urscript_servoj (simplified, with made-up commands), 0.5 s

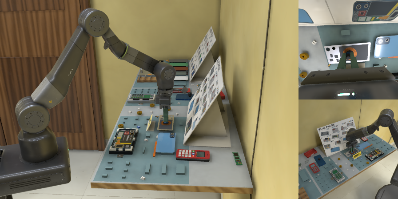R joints -11 48 75 0 57 33, 624 46 35, -1 0 -100, -37 -93 0, 12. Torso joints 393. Base. Camera 222 -1244 712, 23 89 -39, 96 -26 -4
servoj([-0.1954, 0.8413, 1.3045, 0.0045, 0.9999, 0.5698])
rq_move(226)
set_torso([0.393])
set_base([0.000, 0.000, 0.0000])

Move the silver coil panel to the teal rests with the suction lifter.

servoj([-0.2673, 0.9049, 1.2482, -0.1834, 1.1246, 0.7345])
rq_move(255)
